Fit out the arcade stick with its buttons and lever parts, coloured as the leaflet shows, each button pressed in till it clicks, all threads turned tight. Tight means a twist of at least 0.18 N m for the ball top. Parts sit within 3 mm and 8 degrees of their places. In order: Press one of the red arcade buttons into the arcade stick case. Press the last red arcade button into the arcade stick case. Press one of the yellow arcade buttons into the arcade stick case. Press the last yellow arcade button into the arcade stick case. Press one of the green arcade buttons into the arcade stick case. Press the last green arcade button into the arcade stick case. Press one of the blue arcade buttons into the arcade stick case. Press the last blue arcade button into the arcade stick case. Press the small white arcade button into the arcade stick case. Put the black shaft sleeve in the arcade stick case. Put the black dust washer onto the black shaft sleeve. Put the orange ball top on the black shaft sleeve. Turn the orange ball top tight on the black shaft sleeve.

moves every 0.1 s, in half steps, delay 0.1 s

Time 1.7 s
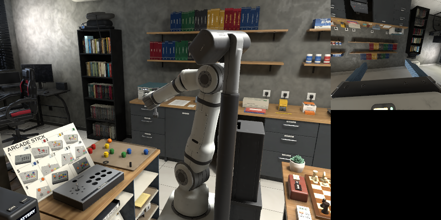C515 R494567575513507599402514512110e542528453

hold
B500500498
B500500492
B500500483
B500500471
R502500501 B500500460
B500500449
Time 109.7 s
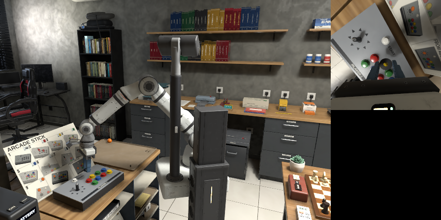C515 R399661533493600496441500581037e479551552

R492488413496536505500
R491492421496530505500
R492496423497518503500
R494506437
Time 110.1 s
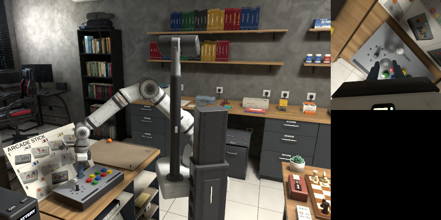C515 R396658513488599496462500593037e479553543

R495514454500498500500
R498512476
hold
hold
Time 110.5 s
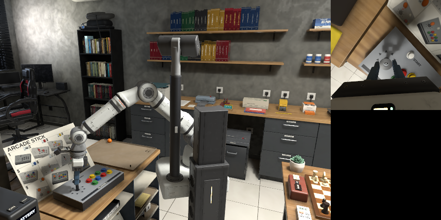C515 R395660505488599496462500593037e477556538

hold
hold
R500510500499500502500
R502520501
R502524501
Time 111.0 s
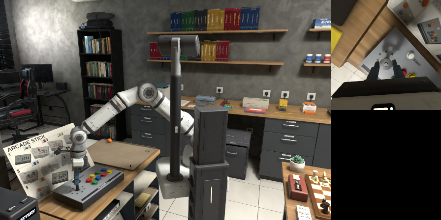C515 R395660505488599495462500593037e477556538

R500520500
R498512499
R496506499
R496504499503500492500
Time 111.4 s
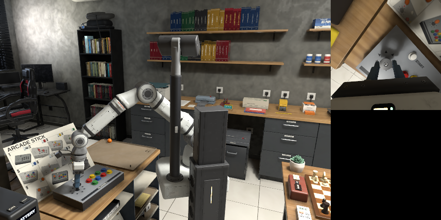C515 R395665505487599495462500593037e476558537

R498504499505500485500
R500508500508500482500
R502508501508500484500
R502506501
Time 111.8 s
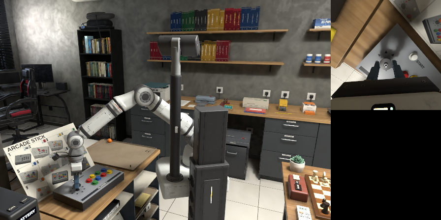C515 R395666505496600498462500593037e472562536

R499502502501500496500
hold
R500500500
hold
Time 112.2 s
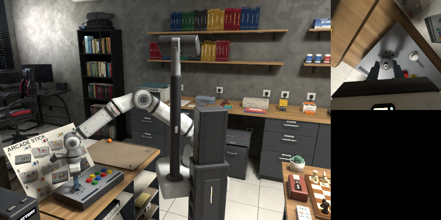C515 R395666505500600500462500593037e471564536

R502504501
R502512501
R500520500
R500524500
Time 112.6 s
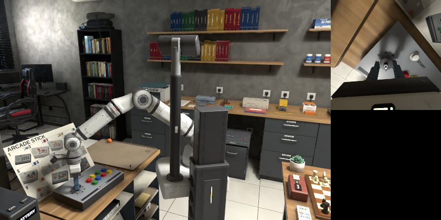C515 R395668505500600500462500593037e471564535

R500520500
R500514500
R500508500
hold
